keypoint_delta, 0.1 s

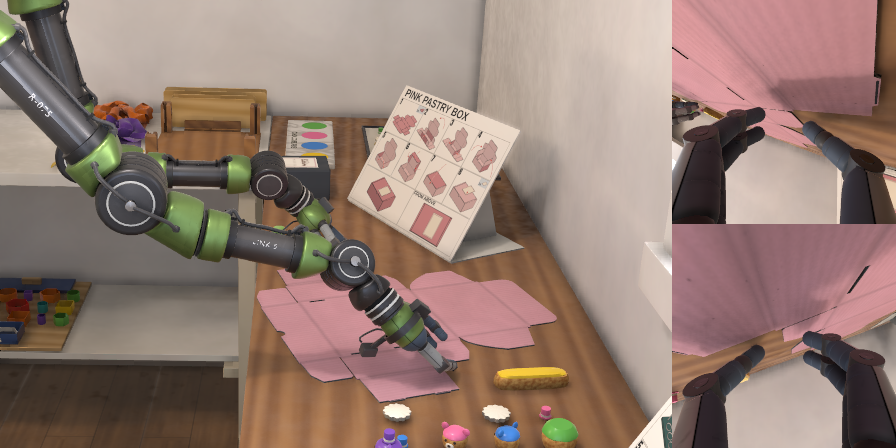R 199 799 1526, 62 64 46, -34 -31 89, 40, tips 0 -29 146, 12 28 147, -12 28 147. L 54 798 1883, 65 64 -41, 28 31 91, 40, tips 0 29 145, 12 -28 147, -12 -28 147. Base. Camera 1690, 1 36 93, 100 -3 0

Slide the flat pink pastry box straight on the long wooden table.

R499507499499499505503502497t500501500i500500500m500500500 L500507500t500501500i500500500m500500500 B500500500
